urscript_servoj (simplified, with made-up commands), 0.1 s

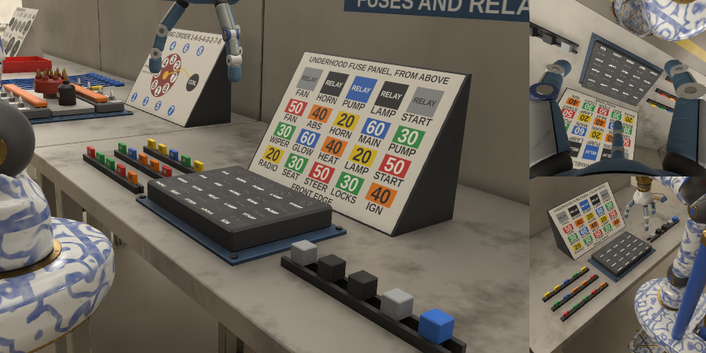R joints 18 -10 1 104 0 86 -102, 352 -87 1155, 0 0 -100, 9 100 0, 141, tips 0 -78 147, 68 39 147, -68 39 147. Torso joints 496. Base. Camera -113 -846 1258, 58 76 -29, 80 -60 3
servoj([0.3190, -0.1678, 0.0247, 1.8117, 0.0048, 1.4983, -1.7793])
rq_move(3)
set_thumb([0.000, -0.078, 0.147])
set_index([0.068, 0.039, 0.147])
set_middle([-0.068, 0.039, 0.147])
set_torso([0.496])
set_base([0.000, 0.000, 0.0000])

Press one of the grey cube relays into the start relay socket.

servoj([0.3487, -0.1319, 0.0000, 1.8119, 0.0007, 1.4623, -1.7109])
rq_move(38)
set_thumb([0.000, -0.067, 0.147])
set_index([0.059, 0.034, 0.147])
set_middle([-0.059, 0.034, 0.147])
